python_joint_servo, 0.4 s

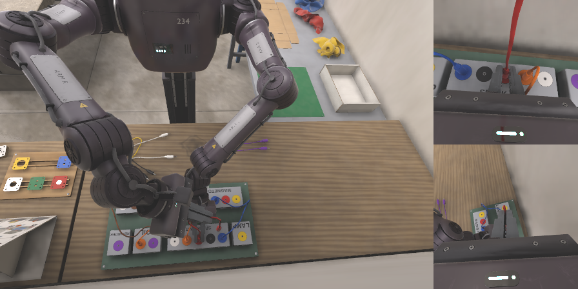R joints 111 12 -113 57 -35 45 -96, 668 66 1218, 14 69 -71, 98 -19 0, 2. L joints 90 13 -126 77 -31 -37 -30, 673 56 928, 75 -1 -66, -1 -100 0, 12. Torso joints 810. Base. Camera 769 36 1722, -49 12 -87, 10 99 9
right.servo_j([1.941, 0.211, -1.965, 0.986, -0.610, 0.786, -1.671])
right.gripper.move(0.002)
left.servo_j([1.564, 0.224, -2.207, 1.338, -0.549, -0.640, -0.527])
left.gripper.move(0.012)
torso.move(0.810)
base.move(0.000, 0.000, 0.000)

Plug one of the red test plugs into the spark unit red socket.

right.servo_j([1.946, 0.216, -1.961, 0.996, -0.612, 0.782, -1.669])
right.gripper.move(0.000)
left.servo_j([1.571, 0.231, -2.197, 1.353, -0.570, -0.625, -0.525])
left.gripper.move(0.000)
torso.move(0.809)
